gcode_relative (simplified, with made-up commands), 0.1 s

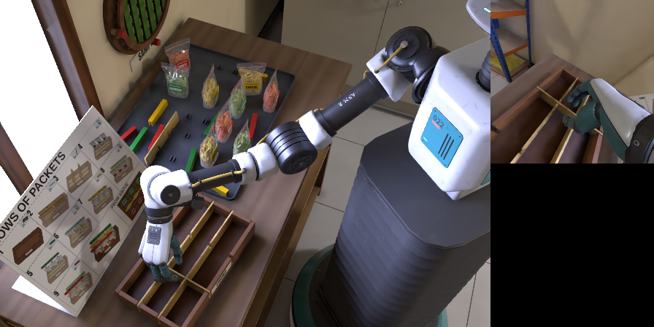R 628 -150 874, -17 21 -96, 72 69 2, 27, tips 16 26 124, 24 69 125, 5 68 125, -10 40 67, -22 39 60. Base. Camera 721 389 2044, -27 -51 -82, -89 46 0

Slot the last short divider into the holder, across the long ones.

G91 G1 X-0.3 Y-0.5 Z23.4 A0.1 B0.2 C-0.3 S27.9
M100 (thumb) -1.0 -0.1 0.1
